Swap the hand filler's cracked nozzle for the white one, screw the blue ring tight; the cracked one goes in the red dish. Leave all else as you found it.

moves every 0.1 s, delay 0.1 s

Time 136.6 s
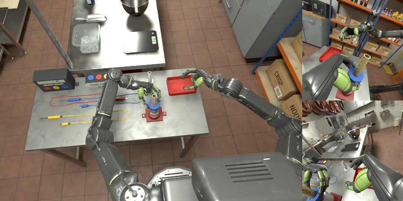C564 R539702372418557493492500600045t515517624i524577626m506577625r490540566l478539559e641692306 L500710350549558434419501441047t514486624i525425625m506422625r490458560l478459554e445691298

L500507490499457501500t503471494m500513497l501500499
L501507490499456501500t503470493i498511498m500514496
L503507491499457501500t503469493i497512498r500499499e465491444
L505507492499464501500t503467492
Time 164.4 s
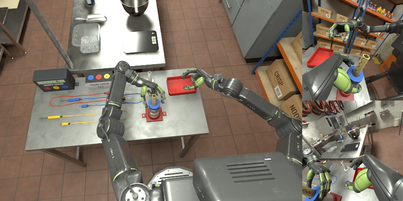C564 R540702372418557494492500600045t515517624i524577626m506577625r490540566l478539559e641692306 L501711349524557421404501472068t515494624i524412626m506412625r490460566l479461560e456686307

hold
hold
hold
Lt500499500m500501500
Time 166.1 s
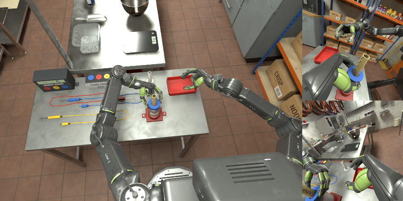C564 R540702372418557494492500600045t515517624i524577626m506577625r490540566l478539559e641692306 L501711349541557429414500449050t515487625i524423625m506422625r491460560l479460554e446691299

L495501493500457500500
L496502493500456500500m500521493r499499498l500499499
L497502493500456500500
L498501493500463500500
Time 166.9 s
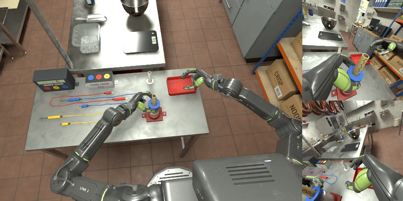C564 R539702372418557494492500600045t515517624i524577626m506577625r490540566l478539559e641692306 L500711347582558504505500400050t516487625i524422626m507422625r490459557l478459551e419692258

L503500495500473500500e532553483
L503501495500471500500e543558487
L504501495500466500500
L505500495500461500500
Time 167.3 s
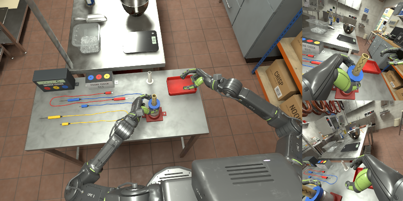C564 R539702372418557494492500600045t515517624i524577626m506577625r490540566l478539559e641692306 L500711347574557534542500409050t515487625i524422626m507422625r490457556l478458551e429710251

L505500495500458500500
L506500496500457500500e583537516
L507499496500456500500e583524523
L507499497500457500500e577512525
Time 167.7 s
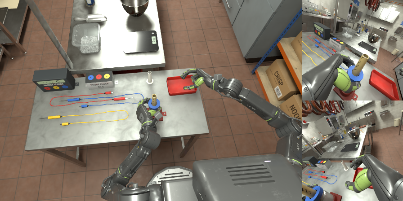C564 R540702372418557494492500600045t515517624i524577626m506577625r490540566l478539559e641692306 L500711346543557570586500448050t515487625i524422626m507422625r490457556l478458551e460730254

L506498498500464500500e567505519
L505498498500475501500
L503498498500486501500
hold
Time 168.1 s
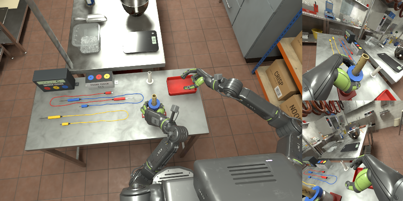C564 R540702372418557493492500600045t515517624i524577626m506577625r490540566l478539559e641692306 L500711346503558582600500497050t515487625i524422626m506422625r490457556l478458551e487733262

hold
hold
Lt502475495i499513498m500512497
Lt500498500i500501500m500501500
Lt500502500i500498500m500498500
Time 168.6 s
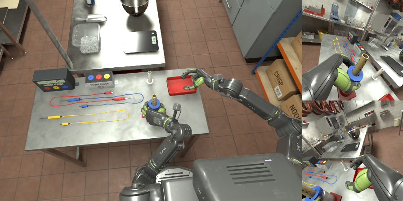C564 R540702372418557494492500600045t515517624i524577626m506577625r490540566l478539559e641692306 L500711346499558582600500501050t515487625i524422626m506421625r490457556l478458551e489733263

L500499499501501500500t500504500i500496500m500497500
Lt500509500i500492500m500492500r500501502l500501501
L499499499500503500500t500509499i499489499m500488499r500502504
L498499500499510500500t500505500i499494500m500491500r500501503l500502505
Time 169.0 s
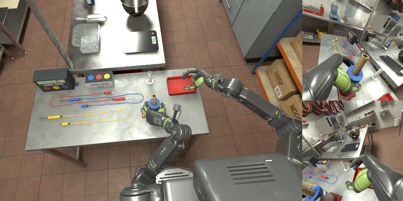C564 R540702372418557494492500600045t515517624i524577626m506577625r490540566l478539559e641692306 L501711346500557582600500500063t515493625i524415626m506415626r490458557l478459552e488733262

L495500500500519500500t500500499i500499500m500499500r500501506l500501504
L493501500500530500500t500498500i500502500r500501505
L492501501500539500500r500500504l501501503
L493500502500542500500r500500502l501501503
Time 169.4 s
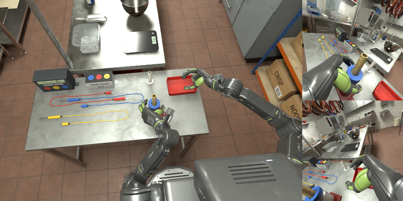C564 R540702372418557494492500600045t515517624i524577626m506577625r490540566l478539559e641692306 L500711346528558577594500466069t515495624i524412626m506411625r490460563l478460556e477733257

L494499502500542500500r500500502
L495499503500541499500t500499500l500500502
L496499503500539499500
L497498504500536499500r500500501e435447506
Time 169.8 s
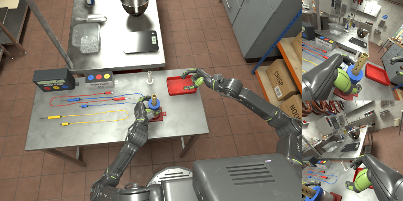C564 R540702372418557494492500600045t515517624i524577626m506577625r490540566l478539559e641692306 L500711347567558547558500418068t515495624i524412625m506412625r490459565l479461559e446724250

L497498504500532500500e443440513
L497498503500527500500e457443517
L497499503500525500500
L497500504500525500500
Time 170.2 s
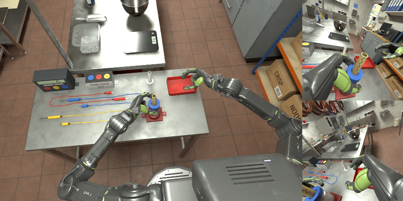C564 R539702372418557494492500600045t515517624i524577626m506577625r490540566l478539559e641692306 L500711347581558513516500401067t515494624i524412625m506412625r490459566l478461559e423701254

L498499505500526500500
L500498505500527500500
L502498504500529499500
L504498504500536499500
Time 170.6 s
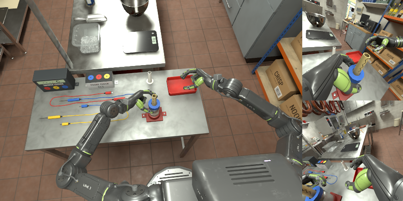C564 R539702372418557494492500600045t515517624i524577626m506577625r490540566l478539559e641692306 L499711348580558481478500403067t515494624i524412625m506412625r490459566l478461559e422695264

L505498504500543500500
L506497504500546500500
L506498503500544500500
L506498501500540500500
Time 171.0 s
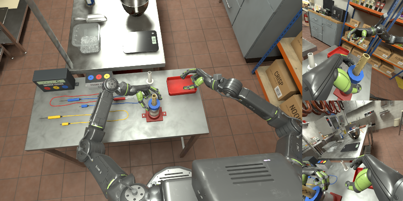C564 R539702372418557494492500600045t515517624i524577626m506577625r490540566l478539559e641692306 L500711349555557439425501433067t515494624i524412625m506412625r490459566l478461559e437696287

L505498499500534501500
L503498499501525501500
L500499498500513501500
L499499498
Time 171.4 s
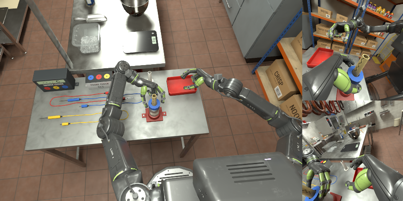C564 R540702372418557494492500600045t515517624i524577626m506577625r490540566l478539559e641692306 L501710349524557422404501472067t515494624i524412625m506412625r490459566l478461559e456686307

hold
hold
hold
Lt500496500i500502500m500502500
Lt500487500i500512500m500512500
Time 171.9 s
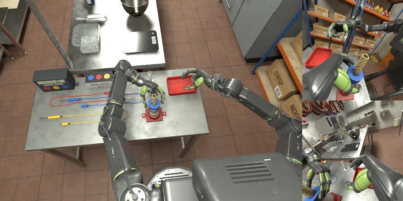C564 R540702372418557494492500600045t515517624i524577626m506577625r490540566l478539559e641692306 L501710349522557421404500473067t515494624i524412625m506412625r490459566l478461559e458685308

L500499498501499500500t500487500i500512500m500512500
Lt500488500i500512500m500512500
L500499498500499500500t500494500i500503500m500502499
Lt502478496i499511498m500510497r500500498l501499498
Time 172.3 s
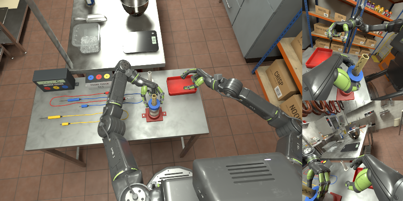C564 R540702372418557494492500600045t515517624i524577626m506577625r490540566l478539559e641692306 L501710349523558422404500472052t515487624i524420626m506420626r490459566l478461559e458686308

Lt503462490i498518496m499517494r500500497
L499499498500498500500t504457487i498521496m499520494l501500497
L499499498500491500500t504457486i498523495m499522493r500500497l500500497
L498500498500483500500r500500497
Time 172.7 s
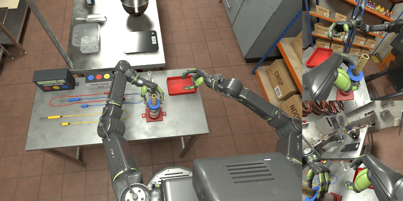C564 R540702372418557494492500600045t515517624i524577626m506577625r490540566l478539559e641692306 L501710349524557422404500471050t515486624i524421625m506421625r490459564l479460557e457686307

L497501497501472500500l500500498
L496501496501463500500t504457486r500500497l501499498e450523449
L495501495500457500500
L495501494500456500500r500500497l500499498
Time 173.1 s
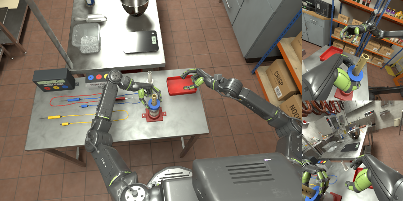C564 R539702372418557493492500600045t515517624i524577626m506577625r490540566l478539559e641692306 L500710349551558436422500438050t515486624i524421625m506422625r490460560l479460554e441694293

L496501493500455500500
L497502494500457500500
L498501494500463500500r499499498l500499498
L499501495500470500500
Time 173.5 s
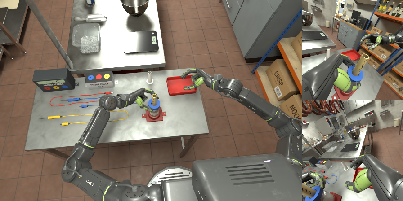C564 R540702372418557494492500600045t515517624i524577626m506577625r490540566l478539559e641692306 L500710348579558479475500403050t516486624i524421625m506422625r491460558l479459552e424696267

L500501495500475500500
L501501495500476500500r500498499e502512482
L502501495500475500500e518536482
L502501495500473500500e533553483
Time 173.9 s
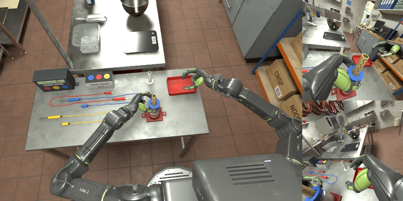C564 R539702372418557494492500600045t515517624i524577626m506577625r490540566l478539559e641692306 L500710347581557511514500401050t516486624i524421625m506422625r490458556l478458551e419694256

L502501495500470500500e544557487
L503501495500466500500
L504500495500462501500
L504500496500459501500
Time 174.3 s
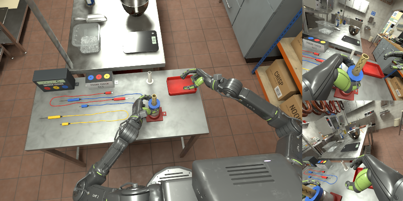C564 R539702372418557494492500600045t515517624i524577626m506577625r490540566l478539559e641692306 L500710346570557544553500416050t516486624i524421625m506422625r490457556l478458551e436716250

L505500496500457500500e582537517
L505500496500457500500e581524522
L506499497500457500500e583514522
L505498498500464500500
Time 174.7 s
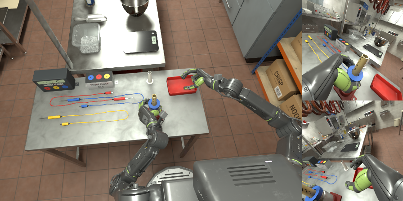C564 R540702372418557494492500600045t515517624i524577626m506577625r490540566l478539559e641692306 L500710346532557576592500461050t516486624i524421625m506422625r490457556l478458551e468732256

L504498498500473500500
L502498498500485501500
hold
L500498498500499500500
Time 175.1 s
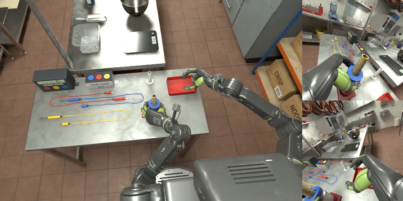C564 R540702372418557494492500600045t515517624i524577626m506577625r490540566l478539559e641692306 L500710346500557582600500500050t515486624i524421625m506422625r490457556l478458551e489733262

Lt503457486
Lt502462489i498519496m500518495
Lt500484497i499508499m500508498
L499499499t500501500i500499500m500499500
L499499499500501500500t500503500i500497500m500498500
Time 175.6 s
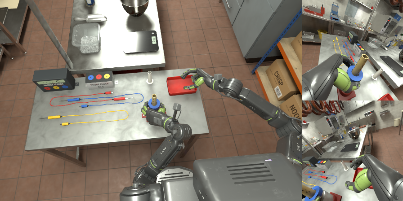C564 R540702372418557494492500600045t515517624i524577626m506577625r490540566l478539559e641692306 L500710346499557582600499501051t515486624i523420625m506421625r490457556l478458551e489733263

L499499499500502500500t500504500i500496500m500496500
L498499499500508500500t501511500i500489500m500489500r500501504l500501503
L496500500500517500500t500508500i500491500
L494501501499529500500t500504500i500497500m500496500r500502507l501502506e453501483
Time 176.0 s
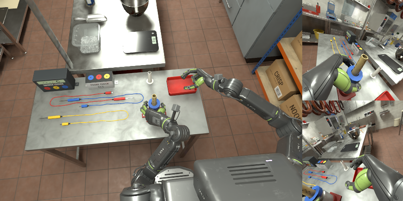C564 R540702372418557494492500600045t515517624i524577626m506577625r490540566l478539559e641692306 L501710346507557582600499492067t515494624i523412625m506413626r490458558l478459552e487733262

L493501501499538500500t500499500l500501504e447499473
L493500501500542500500t500498500r500500504l500500502e453497469
L495499502501540500500t500498500r500500502l500500502e447489477
L496499502501539500500r500500502
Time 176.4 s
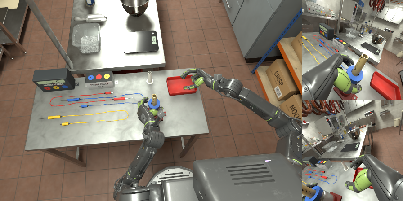C564 R540702372418557494492500600045t515517624i524577626m506577625r490540566l478539559e641692306 L500711347548558566581500441069t515495624i523412625m506412626r490459564l478460557e468733251

L496499503500537499500
L496499504500537499500r500500502l500500502
L497499504500535499500r500501501
L497499504500533500500
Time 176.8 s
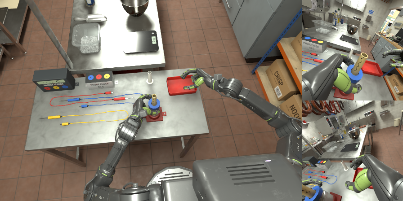C564 R540702372418557494492500600045t515517624i524577626m506577625r490540566l478539559e641692306 L500711347576557531538500408068t515494624i523412625m506412626r490459566l478461559e441720249

L497499505499533500500e478473522
L497499506500535500500e498488531
L501498505500536499500e509495539
L503498505500539499500e517494550
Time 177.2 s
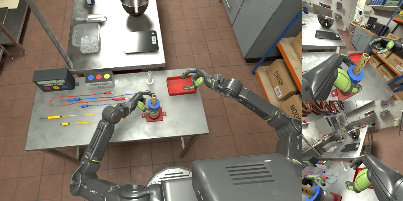C564 R539702372418557494492500600045t515517624i524577626m506577625r490540566l478539559e641692306 L499711348581558491490499401068t515494624i523412625m506412626r490460566l478460560e430708259

L504497505500544499500e526489562
L505497504501545499500
L505497502501536500500
L503498500500524501500e518481536
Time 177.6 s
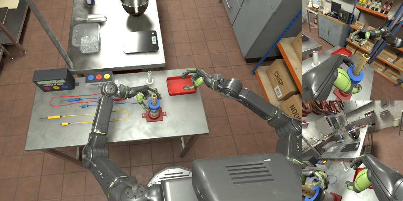C564 R539702372418557494492500600045t515517624i524577626m506577625r490540566l478539559e641692306 L500710349562556446434501425068t515494624i523412625m506412626r490460566l478460560e440704283

L501498498500512501500
L499499498
hold
hold
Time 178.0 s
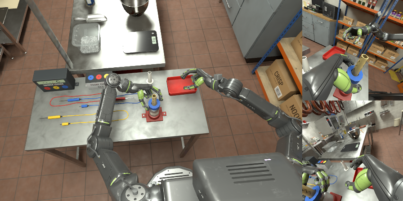C564 R540702372418557494492500600045t515517624i524577626m506577625r490540566l478539559e641692306 L500710348552557437423500436068t515494624i523412625m506412626r490460566l478460560e444699292

Lt500490500i500510500m501510500
Lt500488500i500512500m501512500
L500499499500499500500t500488500i500512500m500512500
Lt500501500i501504500m500502500
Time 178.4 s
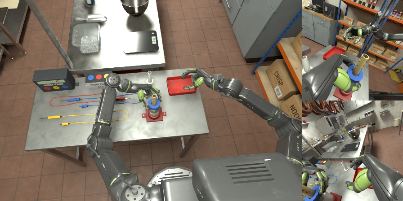C564 R540702372418557494492500600045t515517624i524577626m506577625r490540566l478539559e641692306 L500710348552557437423500436053t515488625i523420625m507419626r490460566l478460560e444699292

Lt501485498i500506499m499507498r500499499l501500499
L500499498500499500500t502469493i499514497m499515495r500500497l501500497
Lt504457487i498520496m499521493
L499498498501498500500r500500497
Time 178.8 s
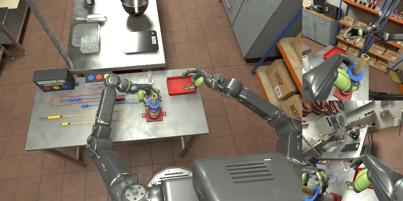C564 R540702372418557494492500600045t515517624i524577626m506577625r490540566l478539559e641692306 L500710348553557437424500435051t515486624i524421625m506420625r490460564l479460558e444699291

L499499498501491500500t504457486i498523495m500523493r500500497l500500498
L499499497500483500500r500500497l501500498
L498500496500472500500r500500497l501499498
L497500495500463500500r500500497l500499498
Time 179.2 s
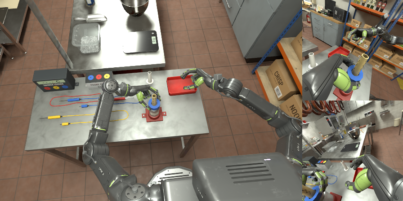C564 R539702372418557493492500600045t515517624i524577626m506577625r490540566l478539559e641692306 L500710348563557448436500423050t515486624i524422625m507421625r490460561l479460555e440701286

L497500494500458500500
L498500494500459500500r500499497l500500498
L499500494500462500500
L500500494501467500500l500499498
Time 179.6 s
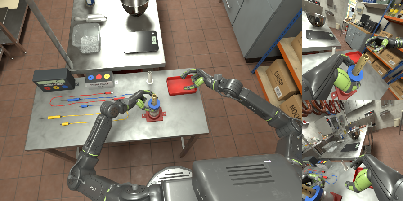C564 R540702372418557494492500600045t515517624i524577626m506577625r490540566l478539559e641692306 L500710347582557492490499400050t515486624i524422625m507421625r491460558l479459553e428705263

L501500495501469500500e508517476
L502500495500469500500r499499499e529537481
L502499495500468500500e544546486
L503499495500466500500e555546492
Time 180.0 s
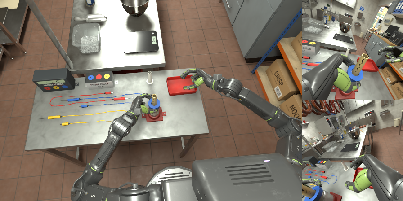C564 R539702372418557494492500600045t515517624i524577626m506577625r490540566l478539559e641692306 L500710347577557529536500407050t516486624i524422625m507421625r490459556l478458551e431712251

L504499495500463500500i498522495r500498499e565543499
L504499496500461500500e573538505
L504499496500460500500e576528512
L505499496499459501500e562515524
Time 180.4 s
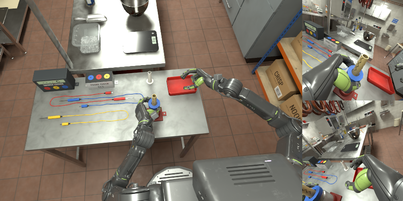C564 R540702372418557494492500600045t515517624i524577626m506577625r490540566l478539559e641692306 L500710346551557565579499438050t516486624i524422625m507421625r490457556l478458551e457729250

L506499497499459501500e554505533
L506498498500463501500e555501528
L505498498500471500500e550499517
L503498498500481500500
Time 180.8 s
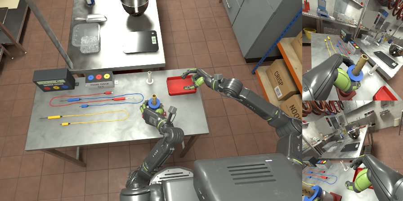C564 R540702372418557494492500600045t515517624i524577626m506577625r490540566l478539559e641692306 L500710346509557582599499490050t515486624i524422625m507421625r490457555l478458551e482734259

L501497498
L499497499499498500500
L499497499
L500498499500500500500
